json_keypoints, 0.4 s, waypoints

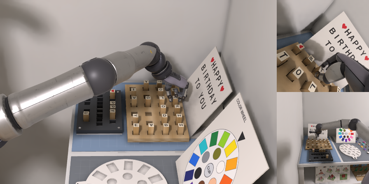R 669 -192 42, 0 0 -100, 80 -60 0, 5, tips 13 25 105, 13 50 105, 5 36 60, -8 34 53. Base. Camera -194 -986 927, 53 60 -60, 77 -64 4
{"arm": {"points": [668.9, -191.3, 162.2, 659.2, -184.3, 42.2, 679.2, -199.4, 42.3], "thumb": [12.8, 25.4, 104.6], "index": [13.3, 49.9, 105.4], "middle": [5.1, 36.4, 59.7], "ring": [-8.2, 33.8, 53.3]}, "base": [0.0, 0.0, 0.000]}

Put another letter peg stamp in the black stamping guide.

{"arm": {"points": [664.2, -187.7, 207.5, 656.4, -182.1, 87.5, 672.5, -194.0, 87.5], "thumb": [13.6, 34.1, 102.7], "index": [14.1, 42.1, 103.8], "middle": [5.2, 36.4, 56.7], "ring": [-8.2, 34.8, 50.0]}, "base": [0.1, 0.0, 0.001]}
